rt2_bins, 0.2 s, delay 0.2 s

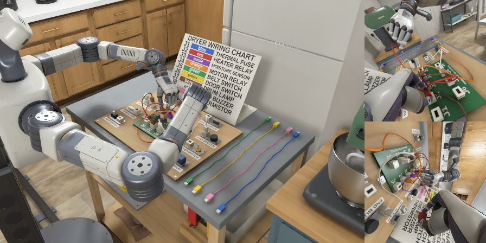R 606 -257 152, 76 13 -64, -18 98 0, 4, tips 16 33 124, 16 60 125, 7 44 66, -10 42 59, -22 41 53. L 548 -76 62, -24 -12 -96, -16 98 -8, 2, tips 17 -34 124, 16 -58 125, 7 -45 63, -10 -43 56, -22 -42 51. Base. Camera -27 -1065 789, 46 68 -57, 82 -57 -2

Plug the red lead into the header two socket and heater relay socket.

0 128 128 128 128 128 128 255 128 128 128 128 128 128 128 128 128 128 128 128 128 128 128 128 128 125 126 128 128 255 128 128 128 128 128 128 128 128 128 128 128 128 128 128 128 128 128 128
